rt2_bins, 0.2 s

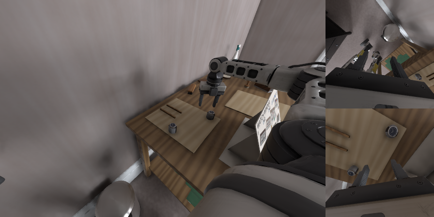R 360 -556 950, 0 1 -100, -71 -71 0, 63. L 344 166 1085, 0 0 -100, 64 -76 1, 64. Base. Head -38 38. Camera 108 -53 1317, 62 -49 -62, -62 -79 0

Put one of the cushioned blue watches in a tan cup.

0 129 92 115 126 128 125 109 128 128 128 128 128 128 108 128 128 128 128 128
